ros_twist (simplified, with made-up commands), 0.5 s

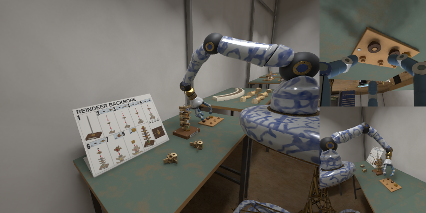R 515 -58 828, -32 -40 -86, 17 -91 37, 61, tips 0 -38 146, 34 19 146, -33 19 146. Base. Camera -63 756 1168, 78 -58 -26, -61 -79 -8

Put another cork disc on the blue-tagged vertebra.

twist: {linear: {x: 0.000, y: 0.000, z: -0.001}, angular: {x: 0.00, y: 0.00, z: 0.00}}
gripper: {position: 0.048}
thumb: {thumb_x: 0.000, thumb_y: 0.046, thumb_z: 0.001}
index: {index_x: 0.005, index_y: 0.002, index_z: 0.000}
middle: {middle_x: 0.004, middle_y: -0.002, middle_z: 0.000}
cmd_vel: {linear: {x: 0.000, y: 0.000}, angular: {z: 0.000}}
